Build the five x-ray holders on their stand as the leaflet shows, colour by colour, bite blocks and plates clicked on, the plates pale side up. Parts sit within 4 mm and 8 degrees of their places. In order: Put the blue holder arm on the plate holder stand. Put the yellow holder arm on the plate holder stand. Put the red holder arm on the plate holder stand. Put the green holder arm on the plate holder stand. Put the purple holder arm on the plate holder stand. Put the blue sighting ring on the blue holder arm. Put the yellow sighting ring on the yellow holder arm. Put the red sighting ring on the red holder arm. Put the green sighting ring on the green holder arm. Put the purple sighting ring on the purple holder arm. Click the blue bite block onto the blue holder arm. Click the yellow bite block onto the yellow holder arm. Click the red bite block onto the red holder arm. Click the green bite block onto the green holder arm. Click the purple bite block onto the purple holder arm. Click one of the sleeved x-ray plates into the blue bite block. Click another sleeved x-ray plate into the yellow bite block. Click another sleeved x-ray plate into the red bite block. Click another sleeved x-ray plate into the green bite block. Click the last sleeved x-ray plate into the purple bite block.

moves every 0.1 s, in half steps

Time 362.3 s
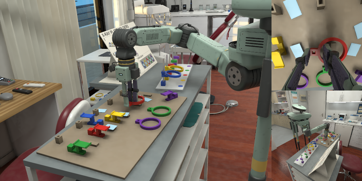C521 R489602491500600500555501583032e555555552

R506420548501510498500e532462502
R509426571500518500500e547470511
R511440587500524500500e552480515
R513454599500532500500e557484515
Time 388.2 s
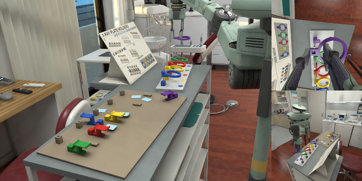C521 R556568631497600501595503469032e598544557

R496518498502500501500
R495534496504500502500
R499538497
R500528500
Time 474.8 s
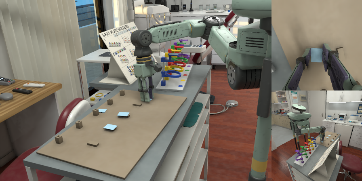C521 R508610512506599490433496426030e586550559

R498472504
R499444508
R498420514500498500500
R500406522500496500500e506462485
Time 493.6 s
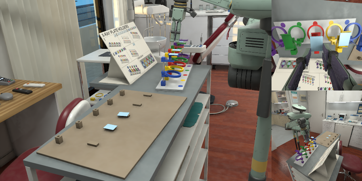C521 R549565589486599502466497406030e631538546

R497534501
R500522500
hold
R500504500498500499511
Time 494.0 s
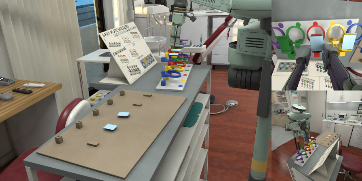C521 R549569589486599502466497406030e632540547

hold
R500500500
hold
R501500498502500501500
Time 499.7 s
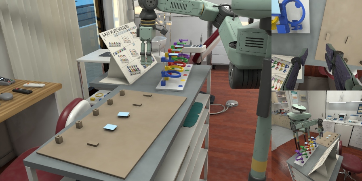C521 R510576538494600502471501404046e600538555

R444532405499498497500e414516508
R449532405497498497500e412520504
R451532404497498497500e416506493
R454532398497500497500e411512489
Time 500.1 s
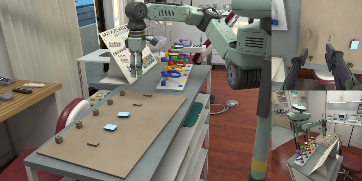C521 R498583514497600502472501404046e581540554

R456532397499500497500e405524489
R455532399499498497500e406518480
R455532399499498497500e410502467
R456534397e417498461
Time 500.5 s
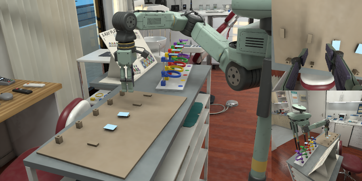C521 R489590493500600501473501404046e561542549

R459534405498500499500e423502461
R466536421e432516470
R476536444e444540483
R487524473e469538496
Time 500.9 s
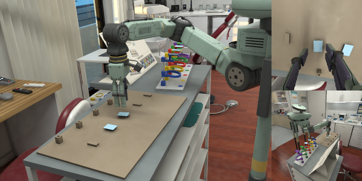C521 R483598478501600501473501404046e546546542

hold
hold
hold
hold
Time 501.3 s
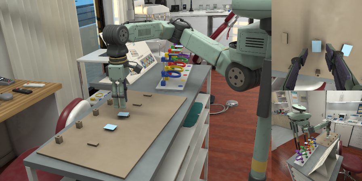C521 R483598478500600501473501404046e545548542

Re510478498
Re518456492
Re521442485
Re520446484
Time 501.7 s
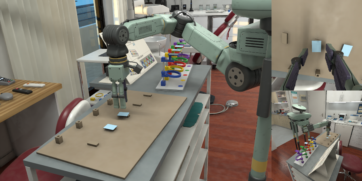C521 R483598478500600501473501404046e548540540

hold
Re506488496
hold
hold
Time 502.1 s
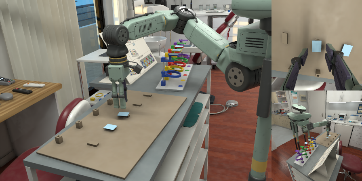C521 R483598478500600501473501404046e549536539

hold
R500502500
R500518500e494524510
R499536502e484548517
R499544502498500499500e483562521
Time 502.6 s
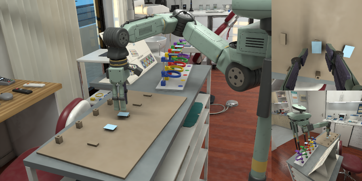C521 R483601478500600501473501404046e548541541

R497542501e483562519
R498532499
R500524500
R502512501
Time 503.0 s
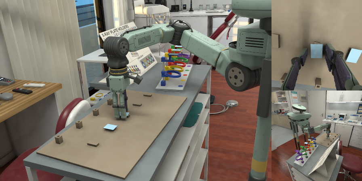C521 R483609478500600500473500404046e545549543

hold
R500500500
R498500499500500500477
hold
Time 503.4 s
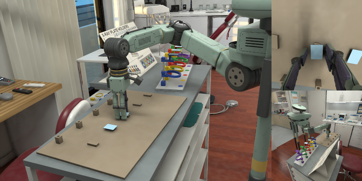C521 R483609478500600500473500404046e545550543

R500500500
hold
hold
hold
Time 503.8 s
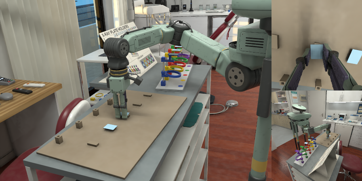C521 R483609478500600500473500404030e545550543

R500500500500500500491
hold
hold
hold
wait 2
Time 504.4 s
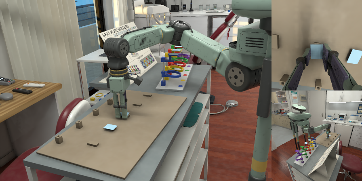C521 R483609478500600500473500404030e545550543

R504478512
R507456529
R515448558
R523452585500500500500
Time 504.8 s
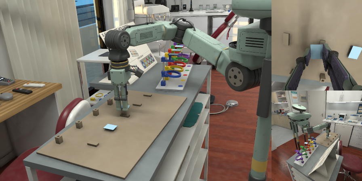C521 R484602484500600500473500404030e550548546

R527460602e576490536
R529468603
R528470605
R527470607502502501500
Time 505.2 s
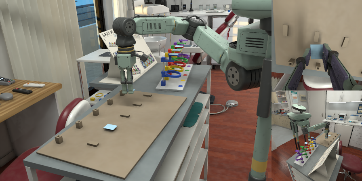C521 R490594506500600499473499404030e566548553

R526470604e564496518
R527470607
R530470606
R530470604502500501500
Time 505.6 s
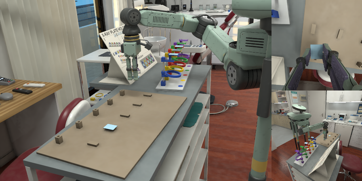C521 R495588528499600500472499404030e579548557

R536470602e553498507
R540468601502502501500e552494504
R547468595e553496503
R552470593e551498502
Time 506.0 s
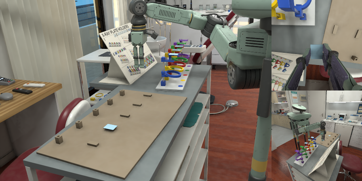C521 R504581549498600500471499404030e590548559

R560470590e552498500
R566468586502502501500e558480492
R571468579e565468484
R576468577e561476484
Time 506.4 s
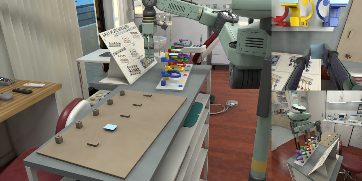C521 R517575568498600500471500404030e603545558

R579468576e555490488
R580470574e548498490
R578470572502502501500e541496491
R580470572e539496490
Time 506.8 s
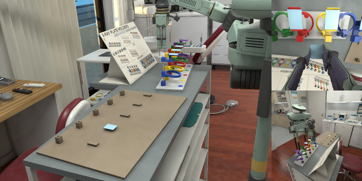C521 R534568584497600501470500405030e613544555

R580470572e530494491
R582472573e526494489
R580478572e522494490
R576488568e518498492
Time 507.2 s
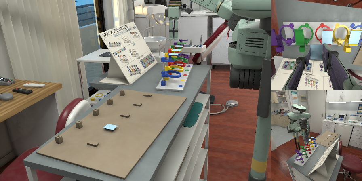C521 R549563597496600501470500405030e619543554

R558508554
R537524535
R517520516
R505508504
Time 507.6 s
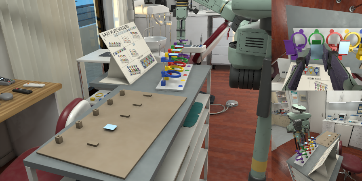C521 R560565608497600501470500405030e622545554

hold
hold
R497518501e509496495
R497536501500502500500e516494492
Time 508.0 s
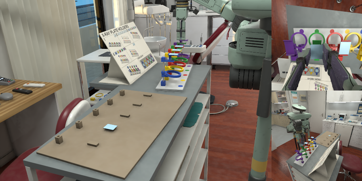C521 R559566608497600501470500405030e622544553

R500536500e516500494
R500526500
R498522499
R498522499
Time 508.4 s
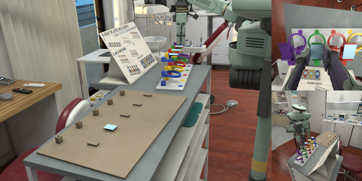C521 R560572608497600502469501405030e625545553

hold
hold
R496512505
R497504503
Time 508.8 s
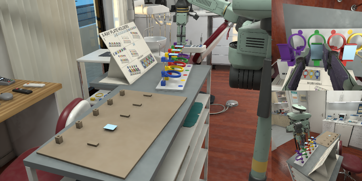C521 R560572607497600502469501405030e625545553

R497494503
R499486502
R500486500
hold
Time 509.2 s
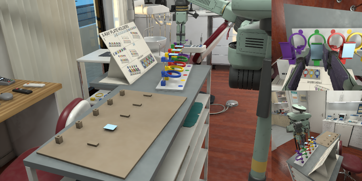C521 R559570608497600501469500405030e624545553

hold
hold
R500506500
R500514500
R500512500
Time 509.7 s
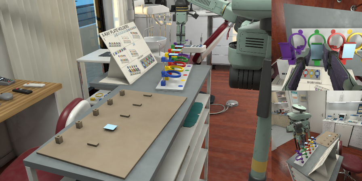C521 R559571608497600501469500405030e624545553

R500504500500500500516
hold
hold
hold
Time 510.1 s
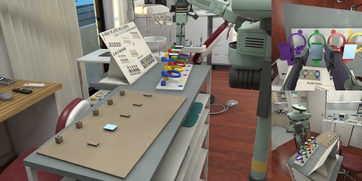C521 R559572608497600501469500405044e624546553

hold
hold
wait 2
R499474497e493482495
R495450491e486468492
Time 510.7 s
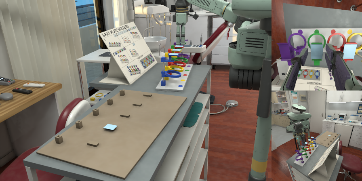C521 R559570608497600501469500405046e624544553

R479442472e485468489
R464456450e486476492
R447476430e492482494
R439496418e494488498
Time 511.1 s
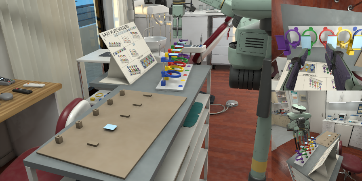C521 R552561598497600502469501405046e621539551

R433510411498502499500e492494499
R431518411e487496501
R430522412498504499500e481496503
R432524413e476494505
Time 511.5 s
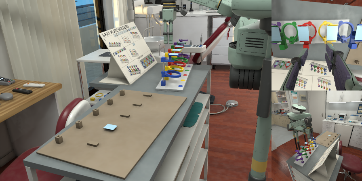C521 R539564580498600502467501405046e619537551

R431526411497504501500e472494506
R431526411e465492505
R432524413497504501500e459490505
R433524411500504500500e453490504
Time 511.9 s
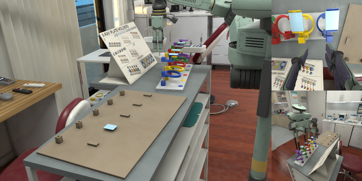C521 R525569561498600501465500406046e611535552

R434524410500504500500e443506513
R434524408e435516516
R437524407497502501500
R440524406498504499500e429512509
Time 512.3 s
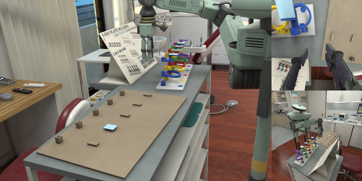C521 R513573544498600501463501407046e598536554

R445524403498504499500e423518509
R447526404
R448526400497502501500
R451522399499504502500e419514492
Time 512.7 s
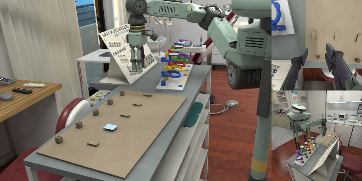C521 R501579524499600501461500408046e582538554

R455522399500504500500e416516489
R455524399498504499500e420504480
R456524397e413510475
R456524397499504502500e408522472
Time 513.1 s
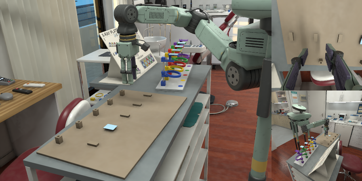C521 R491584499500600501458501409046e564540549

R456524402
R456524397498504499500
R457524395
R456524397e424498442
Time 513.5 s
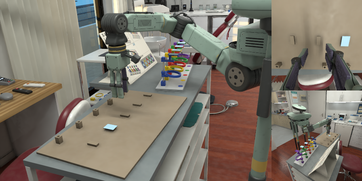C521 R482589477501600501456501410046e545542540

R455526399499502502500e428502440
R459526405e424530442
R467530423e437540454
R475532446e457528467
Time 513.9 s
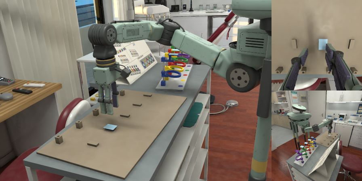C521 R474595458501600501455501411046e530546527

R487520473
R497508492
hold
hold
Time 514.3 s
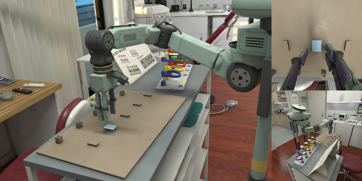C521 R472598454500600500455500411046e527548525

R500516500
R500534500
R500544500
R500542500
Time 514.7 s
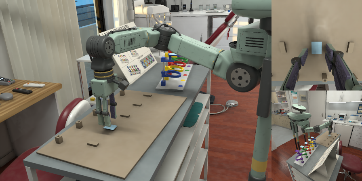C521 R472604454500600500455500411046e527551526

R500532500
R499522502
R500512500
hold
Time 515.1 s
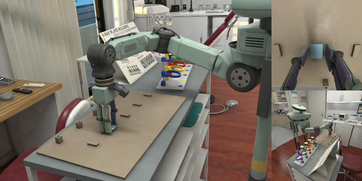C521 R472609454500600500455500411046e526554527

hold
R500500500500500500477
hold
hold
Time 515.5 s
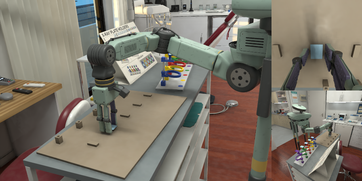C521 R472609454500600500455500411040e526554527

hold
hold
hold
hold
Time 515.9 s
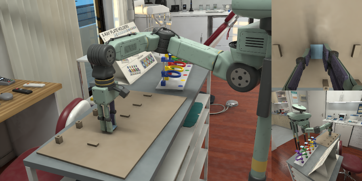C521 R472609454500600500455500411030e526554527

R500500500500500500492
hold
hold
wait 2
R504478512e512484507
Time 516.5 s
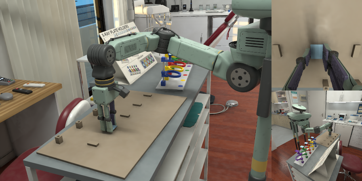C521 R472609454500600500455500411030e526554527

R508458527e524476516
R517450557e541478537
R526460584e556488554
R528468600498498499500e565494562
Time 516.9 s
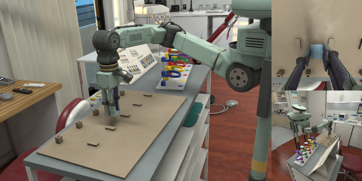C521 R476600468499600500455499411030e534550534

R530474604e570496560
R530476604501498498500
R530476604503498499500
R530476606502498501500
